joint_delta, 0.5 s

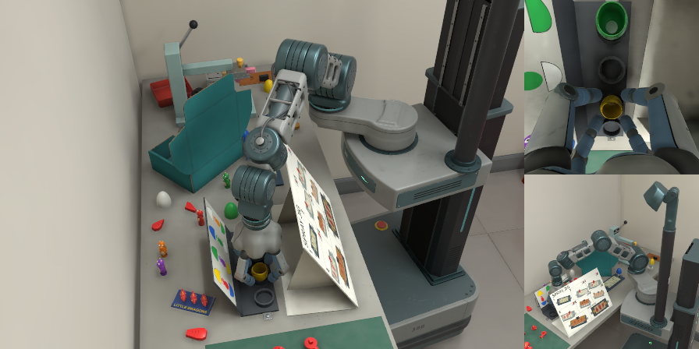R joints 38 -86 47 75 1 58 -78, 517 246 40, 1 0 -100, -57 82 0, 50, tips 0 -35 157, 34 0 157, 0 35 157, -34 0 158. Torso joints 486. Base. Camera 727 990 1026, -22 -71 -67, -94 33 -4

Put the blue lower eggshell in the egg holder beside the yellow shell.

R584457400552500547458504t500498500i502500500m500502500r498500500 T499 B500500500
